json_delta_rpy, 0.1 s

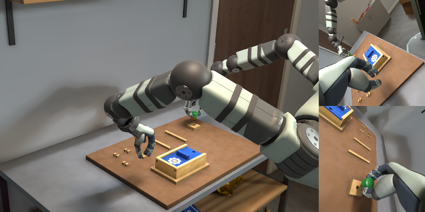R 616 -296 84, 0 0 -100, 62 78 0, 22, tips 13 21 104, 20 55 105, 6 56 106, -8 34 52. L 527 179 139, 0 0 -100, 19 98 0, 14, tips 13 -26 104, 20 -53 105, 6 -52 105, -8 -34 55. Base. Camera -125 1116 771, 50 -78 -38, -83 -56 4

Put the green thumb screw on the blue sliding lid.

{"right": {"position": {"x": -7.1, "y": 12.2, "z": 8.3}, "rotation": {"roll": -0.5, "pitch": -0.1, "yaw": 9.1}, "grip": 0.09, "ring": {"ring_x": 0.0, "ring_y": 0.0, "ring_z": -1.6}}}
